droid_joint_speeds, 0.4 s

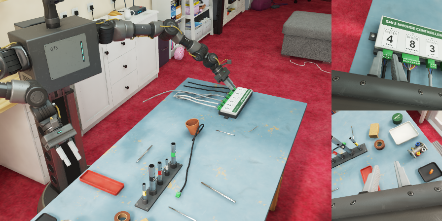R joints 111 47 -121 129 -57 -43 -17, 564 -301 200, 71 0 -71, 0 -100 0, 33. L joints 72 74 -123 50 4 15 -70, 525 814 37, 70 17 -70, 24 -97 0, 20. Torso joints 738. Base. Camera 1446 -749 966, -58 62 -52, 74 68 -2

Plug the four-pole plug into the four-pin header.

[0.00, 0.00, 0.00, 0.00, 0.00, 0.00, 0.00, 0.70, 0.00, 0.01, 0.00, 0.02, 0.00, -0.01, 0.00, 0.68, 0.000, -0.001, 0.000, 0.002]
